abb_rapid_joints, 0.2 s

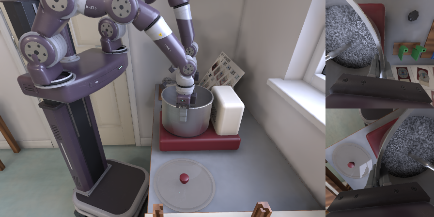R joints -26 36 49 56 0 39 18, 469 8 184, -1 0 -100, -12 99 0, 9. L joints 6 46 11 107 -1 15 4, 439 231 182, 1 0 -100, -17 99 0, 9. Torso joints 776. Base. Camera 613 -611 628, -30 79 -53, 94 34 -2
T_ROB_R: MoveAbsJ [-25.7,35.9,49.2,56.0,0.5,39.2,18.3], vmax, fine, tool0;
T_ROB_R: g_MoveTo 8.6;
T_ROB_L: MoveAbsJ [6.2,45.9,11.5,106.7,-0.7,15.3,4.0], vmax, fine, tool0;
T_ROB_L: g_MoveTo 8.7;
Set_torso [775.8];
Set_base [0.0,0.0,0.0];

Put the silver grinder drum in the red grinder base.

T_ROB_R: MoveAbsJ [-25.8,35.6,49.5,56.2,0.1,38.3,19.1], vmax, fine, tool0;
T_ROB_R: g_MoveTo 0.0;
T_ROB_L: MoveAbsJ [5.9,46.1,11.5,106.6,-1.3,15.5,4.1], vmax, fine, tool0;
T_ROB_L: g_MoveTo 0.0;
Set_torso [776.8];
Set_base [0.0,0.1,0.0];
